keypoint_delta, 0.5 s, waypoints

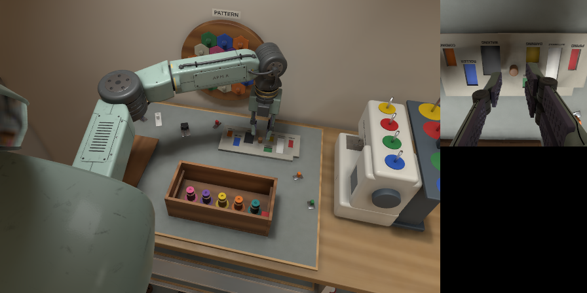R 122 716 684, 0 100 0, 98 0 -21, 31. Base. Camera 788, 0 76 65, 100 0 0

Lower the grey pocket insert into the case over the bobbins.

R500526500500501501500500501 B500500500
